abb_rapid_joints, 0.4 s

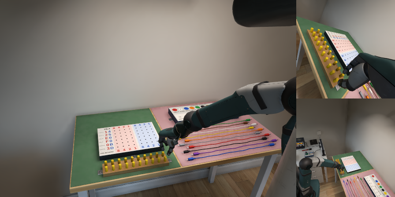R joints -36 6 128 10 0, 427 290 79, 0 0 -100, 81 59 0, 10, tips 15 29 124, 15 64 125, 6 44 75. Torso joints 488. Camera -274 411 692, 89 -5 -45, -4 -100 3
MoveAbsJ [-36.4,5.6,127.6,9.9,0.0], vmax, fine, tool0;
g_MoveTo 10.3;
Set_thumb [14.9,28.7,124.3];
Set_index [15.4,64.3,125.3];
Set_middle [6.4,43.6,74.6];
Set_torso [487.9];

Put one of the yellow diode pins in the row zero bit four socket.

MoveAbsJ [-36.4,9.4,129.5,4.1,0.0], vmax, fine, tool0;
g_MoveTo 10.1;
Set_index [15.4,64.6,125.1];
Set_middle [6.3,43.5,74.6];
